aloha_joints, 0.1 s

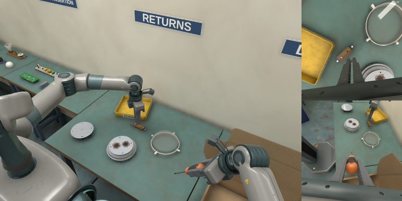R joints 99 89 -80 126 -58 77 -36, 421 -349 272, 15 55 -82, 97 -26 0, 32. L joints 85 22 -88 84 -94 90 26, 667 87 79, -1 0 -100, -59 -81 1, 8. Torso joints 664. Base. Camera -49 -470 968, 65 42 -63, 54 -84 -1
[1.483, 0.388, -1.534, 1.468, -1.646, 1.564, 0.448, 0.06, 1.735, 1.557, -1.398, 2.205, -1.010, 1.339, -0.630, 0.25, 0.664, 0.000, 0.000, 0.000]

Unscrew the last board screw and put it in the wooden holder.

[1.462, 0.374, -1.556, 1.389, -1.672, 1.526, 0.055, 0.00, 1.735, 1.558, -1.398, 2.205, -1.009, 1.339, -0.631, 0.00, 0.664, 0.000, 0.000, 0.000]
